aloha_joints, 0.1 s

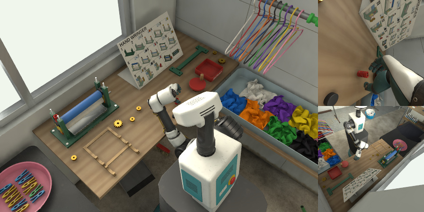R joints 34 -8 116 -55 -105 -12, 443 -330 50, -29 -50 -82, 87 -50 0, 40, tips 15 19 124, 21 75 125, 4 74 125, -13 75 122, -27 77 109. Torso joints 194. Base. Camera -160 497 1255, 42 -46 -78, -75 -67 0
[0.588, -0.145, 2.020, -0.966, -1.825, -0.214, 0.42, 0.015, 0.019, 0.124, 0.021, 0.075, 0.125, 0.004, 0.074, 0.125, -0.013, 0.075, 0.122, -0.027, 0.077, 0.109, 0.194, 0.000, 0.000, 0.000]

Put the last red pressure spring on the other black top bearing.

[0.560, -0.146, 2.014, -0.958, -1.801, -0.187, 0.42, 0.015, 0.019, 0.124, 0.021, 0.076, 0.126, 0.004, 0.074, 0.125, -0.013, 0.075, 0.122, -0.027, 0.078, 0.109, 0.194, 0.000, 0.000, 0.000]
